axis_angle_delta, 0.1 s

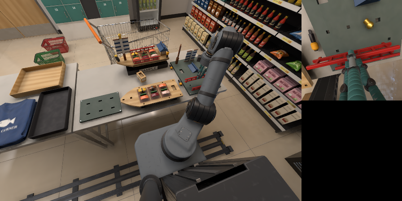R 486 -413 88, 0 -1 -100, 50 -87 1, 16. Base. Camera 5 148 728, 50 -16 -85, -30 -95 0

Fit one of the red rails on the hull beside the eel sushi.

position: 0.9 4.8 2.4; rotation: 0.72 0.60 -0.36 0.6; gripper: 0.0
base: 0.0 0.0 0.0
